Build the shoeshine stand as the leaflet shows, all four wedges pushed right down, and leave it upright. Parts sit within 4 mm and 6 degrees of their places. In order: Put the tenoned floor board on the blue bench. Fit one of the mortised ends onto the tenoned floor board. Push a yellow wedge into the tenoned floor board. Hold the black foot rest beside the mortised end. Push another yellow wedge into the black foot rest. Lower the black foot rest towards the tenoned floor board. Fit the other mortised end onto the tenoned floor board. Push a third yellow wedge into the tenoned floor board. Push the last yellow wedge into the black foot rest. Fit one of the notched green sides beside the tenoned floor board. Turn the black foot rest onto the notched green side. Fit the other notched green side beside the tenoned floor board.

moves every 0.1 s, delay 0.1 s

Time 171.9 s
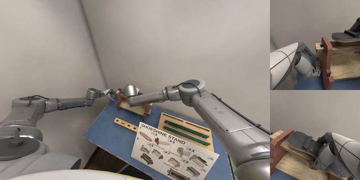C545 R499656384487599506542500591052t513516634i525584635m506584635r489585631e570574319 L457670392557582494481506402023t514476634i517422636m507453579r489456571e382589308

Rt501531493 L496493470502483493500m500500501
Rt501531493 L496493471502483493500
Rt501531493 L496494472502483493500
Rt502531493 L497495474501482494500e497524461
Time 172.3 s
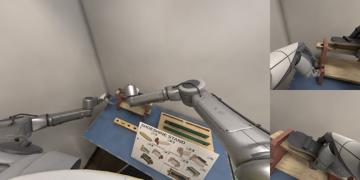C545 R499656384487599506542500591052t513516634i525584635m506584635r489585631e570574320 L455667381564576511506509401023t514476634i517422636m507453580r489456571e374599288

Rt502531493 L498495476499482495500e499518468
Rt502531493 L499495479499483495500e502517473
Rt502531493 L500496480498482496500e503515478
Rt502531493 L500496482497482497500e505514484
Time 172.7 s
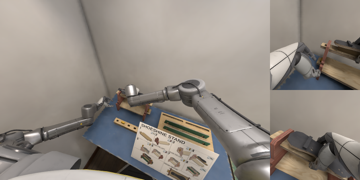C545 R499656384487599506542500591052t513516634i525584635m506584635r489585631e570574320 L453664372565571527532507406023t514476634i517422636m507453580r489456571e372606273

Rt502531493 L501496485495483497500
Rt502531493 L502498487494483498500
Rt502531493 L503499487494483499500
Rt502531493 L505500486494483499500
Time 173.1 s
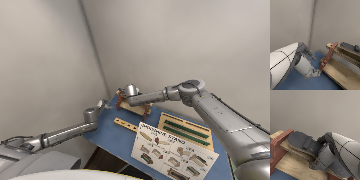C545 R499656384487599506542500591052t513516634i525584635m506584635r489585631e570574320 L453663367559572538556499417023t514476634i517422636m507453580r489456571e374611267

Rt502531493 L509502484493483500500e518520502
Rt502531493 L513504481493483502500e523523504
Rt502531493 L519508476493483503500e533531501
Rt502531493 L525512472494483504500e541536499
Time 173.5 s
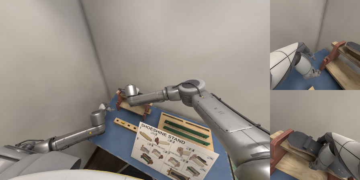C545 R499656384487599506542500591052t513516634i525584635m506584635r489585631e570574320 L457665358546577545577491436023t514476634i517422636m507453580r489456571e384623266

Rt502531493 L531516468495485506500e546536498
Rt502531493 L534518467495488508500
Rt502531493 L534519468496490508500
Rt502531493 L533518469496492507500
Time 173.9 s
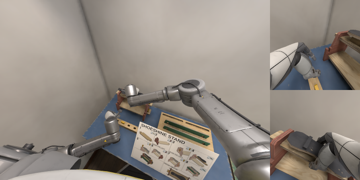C545 R499656384487599506542500591052t513516634i525584635m506584635r489585631e570574320 L467672347531583547587495451023t514477634i517422636m507453580r489456571e399634264

Rt502531493 L528515473497493506500
Rt502531493 L522511479498495505500e537516486
Rt502531493 L513506488e524510488
Rt502531493 L505502495499499501500
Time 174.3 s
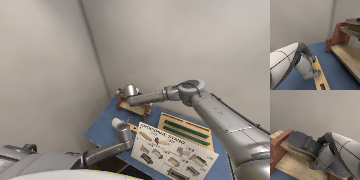C545 R499656384487599506542500591052t513516634i525584635m506584635r489585631e569574320 L477678337520586546591500459023t514477634i517422636m507453580r489456571e417644258

Rt502531493 L501500498
Rt502531493
Rt502531493
Rt502531493
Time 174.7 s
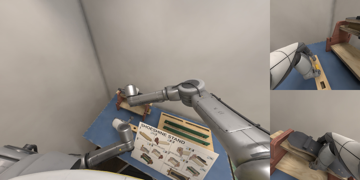C545 R499656384487599506542500591052t513516634i525584635m506584635r489585631e569574320 L477678337520587546592500460023t514477634i517422636m507453580r489456571e418644257

Rt502531493i498484497 L501499499
Rt502531493 L500500500
Rt502531493
Rt503531493r499495499
Rt503531493
Rt503531493
Rt503531493
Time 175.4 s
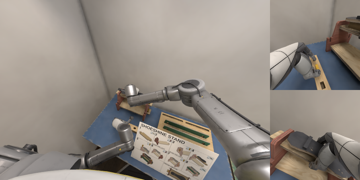C545 R499656384487599506542500591052t513516634i525584635m506584635r488585631e569574320 L477678337520587546592500460023t514477634i517422636m507453580r489456571e418644257

Rt503531493
Rt502532493
Rt502532493
Rt502531493
Rt502531493
Rt502531493
Rt502532493 L501501498
Rt502532493 L501506498
Rt502532493 L501510499
Rt502531493 L501511499
Rt502531493 L501511499
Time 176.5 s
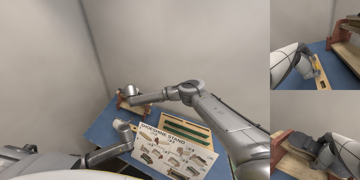C545 R499656384487599506542500591052t513516634i525584635m506584635r488585631e569574320 L477681337520587546592500460023t514477634i517422636m507453580r489456571e418644257

Rt502531493 L501509499
Rt502532493 L501507499
Rt502532493
Rt502532493r501496499 L500500498
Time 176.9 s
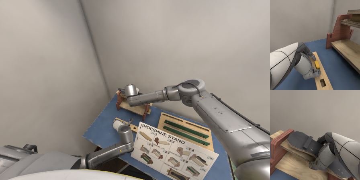C545 R499656384487599506542500591052t513516634i525584635m506584635r488585631e569574320 L477686337520587546592500460023t514477634i517422636m507453580r489456571e419644256

Rt502531493
Rt502531493
Rt502531493 L501499499
Rt502532493 Lt500498500i499503500
Rt502532493 Lt501496500i500506500
Rt502531493
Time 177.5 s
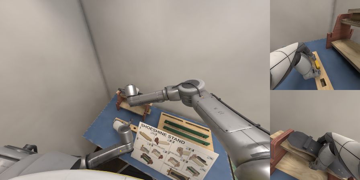C545 R499656384487599506542500591052t513516634i525584635m506584635r489585631e569574320 L477686337520587546592500460022t514476634i517422636m507453580r489456571e419644256

Rt502531493 Lt501496500
Rt502531493 Lt500498500i500504499
Rt502532493 Lt501492498i501510497m500500497r500500498
Rt502531493 Lt501487497i502516496r500500497
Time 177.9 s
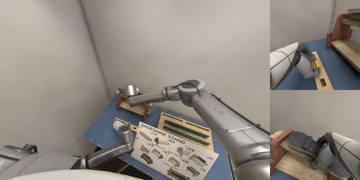C545 R499656384487599506542500591052t513516634i525584635m506584635r489585631e569574320 L477686337520587546592500460017t515473634i517427636m507453580r489456571e419644256

Rt502531493 Lt501487497i502513497m500500496r500500497
Rt502531493 Lt501487497i501513497m500500497r500500497
Rt502532493 Lt501488497i501512497m500500497r500500497
Rt502531493 Lt501490498i501511497m500500497r500500497
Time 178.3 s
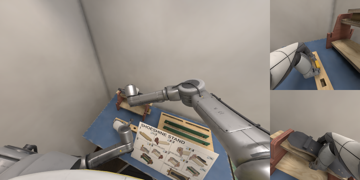C545 R499656384487599506542500591052t513516634i525584635m506584635r489585631e569574320 L477686337520587546592500460015t515472634i517429635m507453576r489456568e419644256

Rt502531493 Lt500491498i501510497m500500497r500500497
Rt502531493 L501496499t500492499i501509498m500500497r500499497e499499505
Rt502532493 L501486499t500493498i501508498m500500497r500499497e499499506
Rt502531493 L500476499t500493498m500500497r500499497e499499505
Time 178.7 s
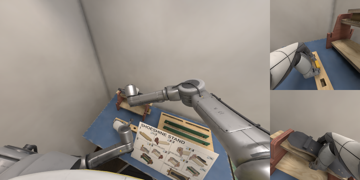C545 R499656384487599506542500591052t513516634i525584635m506584635r489585631e569574320 L477686337520587546592500460015t515472634i517429635m507453572r489456564e418644256

Rt502531493r499496500 L498468500t500493498i500507498m500499497r500499498e503501500
Rt502531493 L493462502501500501500t500492498e506502495
Rt502532493 L485457505501500503500t500490498i501509498m500499499r500499499e507503492
Rt502531493 L478454508501501504500t501489498i502510498m500499499e511504489
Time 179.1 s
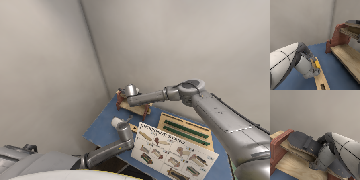C545 R499656384487599506542500591052t513516634i525584635m506584635r488585631e569574320 L476673338520587546591500460016t515473634i516429635m507452569r489455561e419644256

Rt502531493 L475453510502501505500t501489498e516506487
Rt502531493 L475453510503501505500t500490498e521506491
Rt502531493 L475453511502502505500t500491498r500499500e523505496
Rt502531493 L474454514501504504500t500492499i501509498e517503507
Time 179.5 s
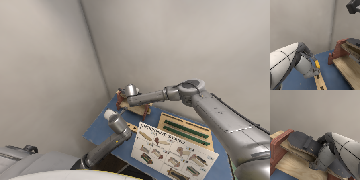C545 R499656384487599506542500591052t513516634i525584635m506584635r488585631e569574320 L465653342516587547590506458016t515472634i517428635m507451568r489454560e425646251

Rt502531493 L475458520500508503500t500493499i501508498e508500518
Rt502531493 L478466524499512501500t500493498i501507498e495497527
Rt501531493 L484476525498515499500t500494499i501506499e483493529
Rt501531493 L490486524497517498500t500494499i500505499m500500501r500501501
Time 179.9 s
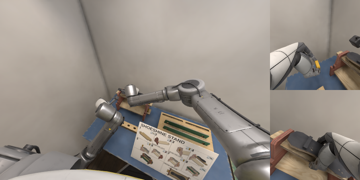C545 R498656384487599506542500591052t513516634i525584635m506584635r488585631e569574320 L454635351519588544584508447016t515473634i517429635m507451568r489453560e428647257

Rt501532493r501496499 L495494523496517497500t500492498i500507498
Rt501532493 L498499522496517496500t500493498
Rt501531493 L500503521496517496500t500494499i501506499
Rt501531493 L501505521496517495500t500493499i501507499
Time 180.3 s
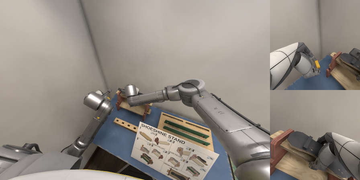C545 R499656384487599506542500591052t513516634i525584635m506584635r489585631e570574320 L452633361533589531568501427016t515472634i516429635m507451568r489454561e419643266

Rt501531493 L502506521496517495500t500490498i502509498e480488516
Rt501532493 L502506521497517496500t500492498r500500499
Rt501532493 L502505522498518496500t500492498i501508498
Rt501531493 L502504522498518496500t500493499
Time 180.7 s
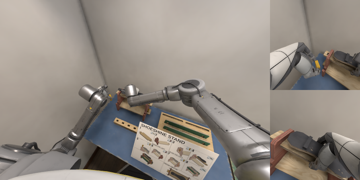C545 R499656384487599506542500591052t513516634i525584635m506584635r489585631e570574320 L453636371545588513544491410016t515472634i517429635m507451569r489454561e409637274

Rt501531493m500489497 L502503522499517496500t500492498
Rt501531493 L502503522500517496500t500492498r500500501
Rt501532493 L502502523501518496500t500492499
Rt501532493 L503501523501518496500t500491498
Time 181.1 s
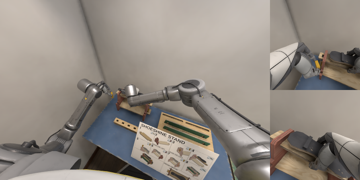C545 R499656384487599506542500591052t513516634i525584635m506584635r489585631e570574320 L454637379551586500521488403016t515473634i517429635m507451569r489454561e405632281

Rt501532493 L503499523502517496500t500491498
Rt501532493 L503498523504517497500t500492498
Rt501532493 L503498522505517497500t500493499i501507499
Rt501531493 L502498522505517497500t500493499m500500501
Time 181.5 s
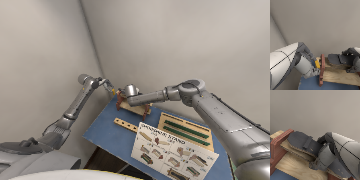C545 R499656384487599506542500591052t513516634i525584635m506584635r489585631e570574319 L456637389554583488493490401016t515472634i517429635m507451569r489454561e401625291

Rt501531493 L502497522504517497500t500493499
Rt501532493i499484498 L505498520504516497500t499494499i500506499r500500501
Rt501532493 L511501515504514497500t499496499i500505499m500501502r500501502
Rt501532493 L515504507503510498500t499497499i500504499m500501503r500501503
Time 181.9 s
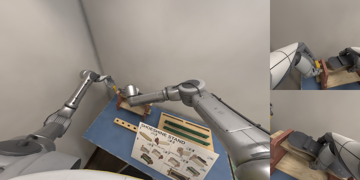C545 R499656384487599506542500591052t513516634i525584636m506584635r489585631e570574319 L458637399553582478465498406016t515472634i516428636m507451569r489454562e403616304

Rt501531493 L516506499502505499500t499498499i500503499m500501504r500501503
Rt501530493i499485497m500490497 L513505495t499498500m500500504r500501503
Rt501530493r499496500 L507502495t499496499m500500504r500501503
Rt501530494 L503500497t500493499i501506499m500500502
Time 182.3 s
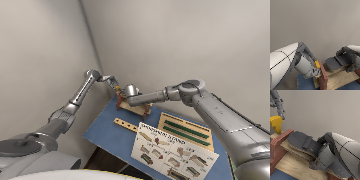C545 R499656384487599506542500591052t513516634i525584636m507584635r489585631e570574319 L463639400553581476458500409017t515473634i516428636m507453573r489455565e405617305

Rt501531493 Lt500493499m500500499r500500499
Rt501531493 Lt500493499i501507499r500499498
Rt501531493r500496499 Lt500494499m500500498
Rt501531493 Lt499495499i500506499r500499498
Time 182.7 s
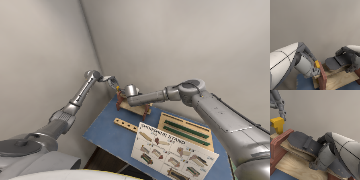C545 R499656384487599506542500591052t513516634i525584636m507584635r488585631e570574319 L464640400553582476458500409016t515472634i516428636m507453574r489455565e406618305

Rt501531493 L501499498t499496499i500505499r500500499
Rt501531493 L503501498499499500500t499497499i500504499m500500501r500500501
Rt501531493 L505503497498498500500t499498499i500503499m500500502r500501502
Rt501531493 L505504497t500498500m500500503r500501503
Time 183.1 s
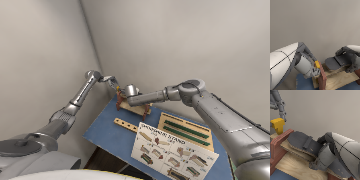C545 R499656384487599506542500591052t513516634i525584636m507584635r488585631e570574319 L464640399553581476459499409016t515473634i516428636m507453573r489455565e406618305

Rt501531493 L503504497t500498500
Rt501531493 L502504498t500494499i501504499
Rt501532493 L502503498501500501500t500494499
Rt501531493 L501503498502500502500t500494499m500500499r500500499
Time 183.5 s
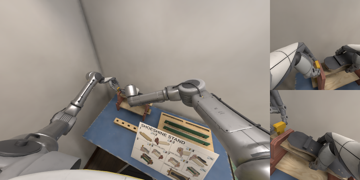C545 R499656384487599506542500591052t513516634i525584636m507584635r488585631e570574319 L465643399553581476460499408016t515473634i516428636m507453576r489456567e407619304

Rt501531493 L501504498502500503500t500494499i501506499
Rt501531493i499484497 L502505498501500503500t500494499m500500498r500499498
Rt501532493 L502507498501500503500t499494499m500499498r500499498
Rt501532493 L502508498501500503500t499495499
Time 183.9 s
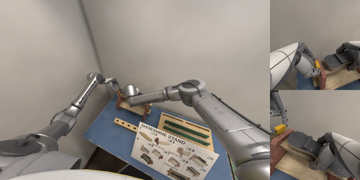C545 R499656384487599506542500591052t513516634i525584636m507584635r488585631e570574319 L465645399550584477460499408016t515473634i517428636m507453574r489455566e407620304

Rt501531493 L501508498501500502500t499495499i500505499
Rt501531493 L501507499501500502500t499496499i500504499
Rt501531493 L501507499t499497499m500501501r500500501
Rt501532493r501496500 L501506498t499497499i500503499m500501502r500501502
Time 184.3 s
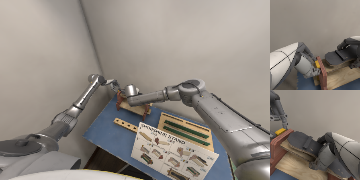C545 R499656384487599506542500591052t513516634i525584636m507584635r488585631e570574319 L465650399547585478460499408017t515473634i516428636m507452573r489455565e408620303

Rt501531493 L501504498501500500500t499496499
Rt501531493 L501503498t500493499i501505499
Rt501531493 L501502498t500491498i501508498m500500499r500499499
Rt501531493 Lt500490498i501509498m500500497r500499497
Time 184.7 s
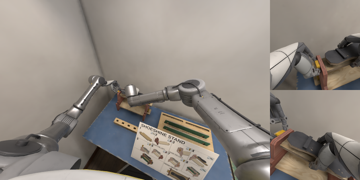C545 R499656384487599506543500591052t513516634i525584636m507584635r489585631e570574319 L465652399547586479460499408016t515473634i517428635m507453575r489456567e408621302

Rt501531493 Lt500491498
Rt501531493m499490498 Lt499491498i501509498m500500497r500499497
Rt501531493 Lt499491498m500500497r500499497
R501499499t500518498i499491499m500494499r500498500 Lt500495499i501505499m500500499r500500499
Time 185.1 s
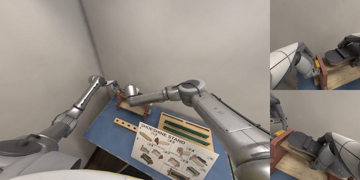C545 R499656384487599506543500591052t513516634i525584636m506584635r489585631e570574319 L465652399547586479460500408015t515472634i516429635m507453571r489454563e408621302

Rt500502500i500499500m500499500r500499500 Lt500499500i500501500m500500501r500501501
Rt500499500i500501500m501500500r500501500 L500500499t500501500i500499500m500500502r500501502
Rm500501500
Rt500500499i500501500m500501500r500502500 Lt500501500i500499500
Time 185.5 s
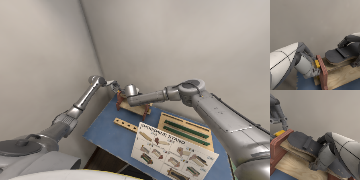C545 R499656384487599506542500591056t512513634i525585636m507585635r489586632e570574319 L465652399547586479460499408017t515474634i516427636m507453572r489455564e408621302

Ri500501500m500502500r500502500 Lt500501500i500499500
R501499498t499497500i500505500m500504500r500505500 Lt499505500i500496500
Rt499493500i500507500m500508500r500507500 Lt499505500i500494500m500500504r500501504
Rt499491500i500509500m500510500r500510500 Lm499500506r500501505
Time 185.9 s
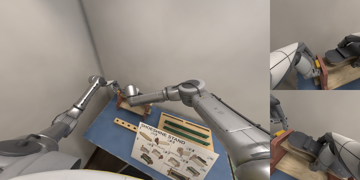C545 R499656384487599506542500591064t512510634i525590636m507590635r489591632e570574319 L465652399547586479460499408023t514477634i516423636m507453573r489456565e408621302

Ri500508500m500509500r500508500 Lt500501500m499500506r500501506
Rm500504500 Lm500500504
Rt500500501
L501498498r500500501
L500496499m500500501
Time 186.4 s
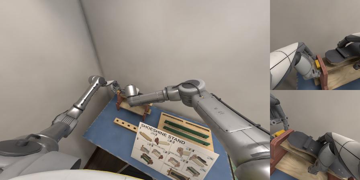C545 R499656384487599506542500591078t511504634i525597636m507598635r489598632e570574319 L465652399547586479460499408026t514479634i516420636m507453579r489457570e408621302

L497493500
L494486502
L489478502501500501500
L484470500502500503500
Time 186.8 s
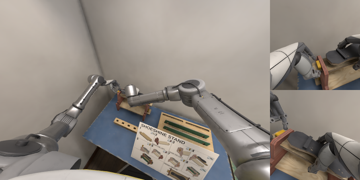C545 R499656384487599506542500591077t511504634i525598636m507598635r489598632e570574319 L464649400547586479460499408026t514479634i516420636m507453580r489457571e407620303

L484466493504499506500
L487465483507499509500
L492465475510500511500
L493466473510500512500
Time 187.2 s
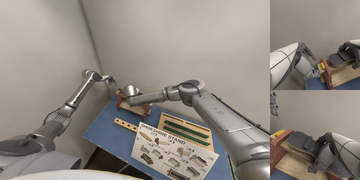C545 R499656384487599506542500591077t511504634i525598636m507598635r489598632e570574319 L457636397540591485461502408026t514478634i516420636m507453580r489457571e400616301

R502494498 L494471476509500511500
R503485498 L496478482506500509500
R504475498 L499486488503501506500
R505468497e509478504
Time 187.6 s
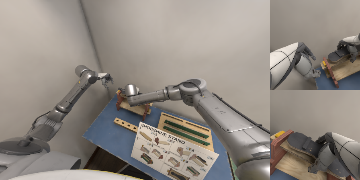C545 R499653384487599507542500591077t511504634i525598636m507598635r489598632e571573320 L453624389525597499461509408026t514479634i516420636m507453580r489457571e392615296

R505466497e508476504 L501498498
R504470497e506480503 L501499499500500500500
R503478497
R502489497 L501499498
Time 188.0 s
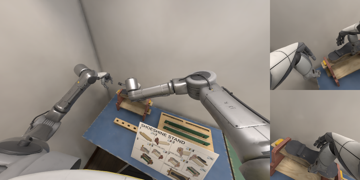C545 R501640383487599507543499590077t511505634i525598636m507598635r489598632e575563321 L453623388522597499460509409026t514478634i516420636m507453580r489457571e391614296

hold
hold
hold
R504496496499496500500t500499500m500499500
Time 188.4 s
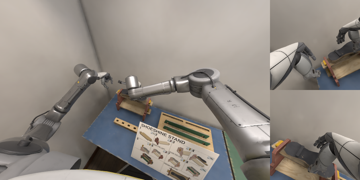C545 R501637383487599506542500591077t511505634i525598636m507598635r489598632e576562321 L453623387522597499460509409026t514478634i516420636m507453580r489457571e391614296

R508492492498492500500t500502500i500497500m500496500r500496500
R512487487498488499500t501506500i500494500m500492500r500493500
R515485484498484499500t502509500i500491500m500490500r500490500
R517483483497482499500t502509500i500489500m500489500r500489500e529481495
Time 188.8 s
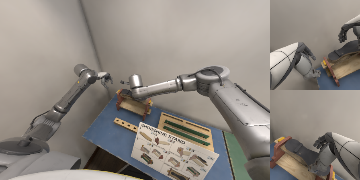C545 R505634379488599502529501596068t512508634i525593636m507592636r489593632e582558321 L453623387522597499460509409026t514478634i516420636m507453580r489457571e391614296

R517483483497482499500t501509500i500489500m500489500r500489500e528479494
R516483483497482500500t502509500i500489500m500489500r500489500e528479493
R516483484497482500500t502509500i500495500m500495500r500495500
R516482484497482499500t501508500i500495500m500496500r500495500
